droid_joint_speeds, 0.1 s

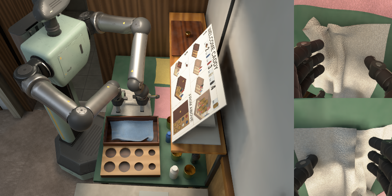R joints 92 18 -111 119 -49 -2 74, 338 63 837, -15 36 -92, -37 84 39, 79, tips 0 -50 145, 23 47 147, 0 47 147, -23 47 147. L joints 108 2 -130 93 -73 24 -73, 469 116 858, -16 35 -92, 37 -85 -39, 64, tips 0 44 146, 23 -37 146, 0 -38 147, -23 -38 147. Torso joints 704. Base. Camera 908 -696 2065, -28 55 -78, 89 45 0

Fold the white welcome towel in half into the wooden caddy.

[-0.02, 0.00, -0.01, -0.01, 0.01, -0.02, -0.02, 0.32, 0.000, 0.000, 0.000, 0.000, 0.000, 0.000, 0.000, 0.000, 0.000, 0.000, 0.000, 0.000, 0.10, 0.16, -0.05, 0.23, 0.06, -0.04, 0.04, 0.53, 0.000, 0.000, 0.000, 0.000, 0.000, 0.000, 0.000, 0.000, 0.000, 0.000, 0.000, 0.000, 0.010, 0.000, 0.000, 0.00]
